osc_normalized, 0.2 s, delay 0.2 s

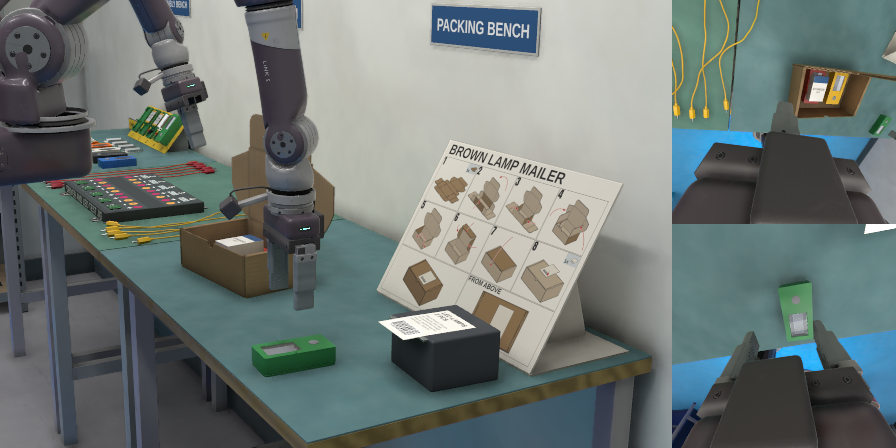R 334 -391 105, 1 4 -100, -15 -99 -4, 79. L 492 208 225, 16 -26 -95, -4 -97 26, 0. Base. Camera -366 -1501 546, 56 79 -25, 82 -57 0

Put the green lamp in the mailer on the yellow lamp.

[0.000, -0.008, -0.015, 0.001, 0.002, -0.005, -0.75, 0.003, -0.003, -0.001, 0.000, 0.000, 0.000, 1.00, 0.000, 0.000, 0.000]
